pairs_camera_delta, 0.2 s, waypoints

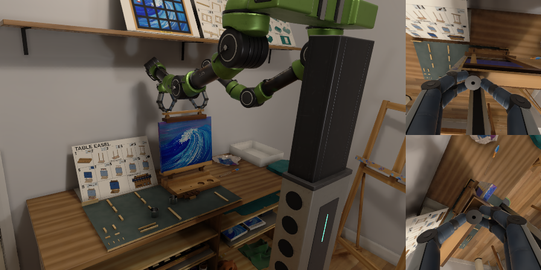R -22 -171 1621, 3 98 18, 97 1 -25, 20, tips 0 -19 144, 12 19 146, -12 15 145. L -195 -143 1492, 2 98 18, 80 -12 59, 20, tips 0 20 143, 12 -17 146, -12 -16 146. Base. Camera 773, 6 -95 -29

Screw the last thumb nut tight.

R: position x=-1 y=+0 z=-1 rotation rx=+0.2 ry=+1.9 rz=+0.8 grip=+3 thumb thumb_x=+0 thumb_y=-2 thumb_z=+0 index index_x=+0 index_y=+2 index_z=+0 middle middle_x=+0 middle_y=+1 middle_z=+0 | L: position x=+0 y=+0 z=+1 rotation rx=+0.4 ry=+2.2 rz=-0.2 grip=+2 thumb thumb_x=+0 thumb_y=+1 thumb_z=+0 index index_x=+0 index_y=-1 index_z=+0 middle middle_x=+0 middle_y=-1 middle_z=+0 | base forward=+0 left=+0 turn_left=+0.0
